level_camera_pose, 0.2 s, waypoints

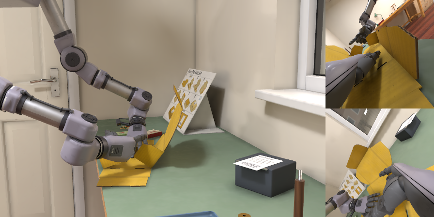R -119 274 1158, 2 2 100, 98 22 -2, 71, tips 15 -12 123, 26 105 125, 5 44 74, -11 40 66, -27 37 60. L -118 416 1370, 1 97 -23, 2 23 97, 30, tips 56 -104 74, 30 -143 97, 5 -155 100, -20 -145 98, -44 -122 86. Base. Camera 1180, 0 16 99, 100 1 0
R470568539502502600598522498071t500500500i500500500m500500500r500500500l500500500 L470604593501597477502523597030t500500500i500500500m500500500r500500500l500500500 B500500500

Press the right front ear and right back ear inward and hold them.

R474568538501507600600507498071i500499500 L470608595500599486500514599014i498512511m500529524r501503504
